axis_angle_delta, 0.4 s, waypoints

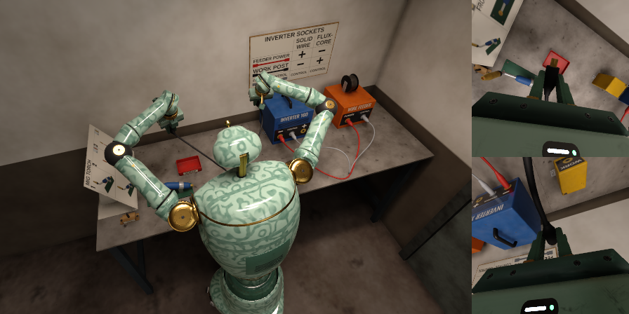R 544 -290 1161, 46 -9 -88, 21 98 1, 23. L 542 162 1153, 30 6 -95, 21 -98 0, 23. Base. Camera -473 247 2020, 62 -25 -74, -40 -92 -3

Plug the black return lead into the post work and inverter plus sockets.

right position: -0.1 -0.1 0.0; rotation: 0.32 0.58 0.75 0.1; gripper: 0.0
left position: -0.1 -0.1 0.1; rotation: 0.23 0.71 -0.67 0.1; gripper: 0.0
base: -2.4 -9.0 -2.2
